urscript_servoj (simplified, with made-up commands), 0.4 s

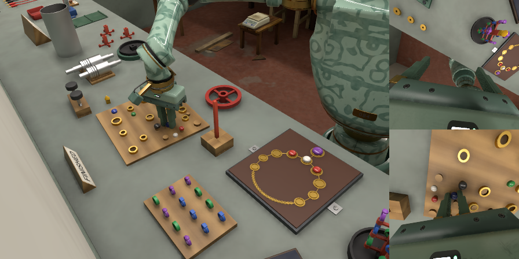R joints 99 75 -100 101 116 -95 49, 456 -440 882, 0 0 -100, 10 -99 0, 17. L joints 120 51 -90 108 152 -127 104, 457 242 1087, 0 0 -100, 0 -100 0, 110. Torso joints 275. Base. Camera 944 49 1450, -58 -47 -66, -57 82 -8
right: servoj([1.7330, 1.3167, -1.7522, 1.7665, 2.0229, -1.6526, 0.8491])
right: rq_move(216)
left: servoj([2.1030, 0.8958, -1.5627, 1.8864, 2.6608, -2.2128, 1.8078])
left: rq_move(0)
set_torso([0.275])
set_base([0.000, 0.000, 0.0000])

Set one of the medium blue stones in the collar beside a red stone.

right: servoj([1.8128, 1.2853, -1.7151, 1.7936, 2.1279, -1.7951, 0.9233])
right: rq_move(230)
left: servoj([2.1021, 0.8960, -1.5625, 1.8852, 2.6601, -2.2129, 1.8064])
